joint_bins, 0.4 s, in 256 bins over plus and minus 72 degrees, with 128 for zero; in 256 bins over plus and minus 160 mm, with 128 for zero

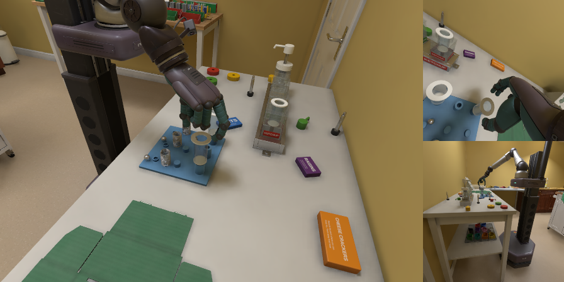R joints 89 53 57 104 -64 19 13, 467 -327 1002, 0 0 -100, 98 -21 0, 60, tips 15 9 124, 23 84 126, 6 85 125, -10 41 66, -21 39 59. Torso joints 781. Base. Camera 582 -708 1289, -18 76 -63, 96 28 7

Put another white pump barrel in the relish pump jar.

124 129 121 128 125 123 132 161 128 128 128 128 128 128 128 128 128 128 128 128 128 128 128 128 128 128 128
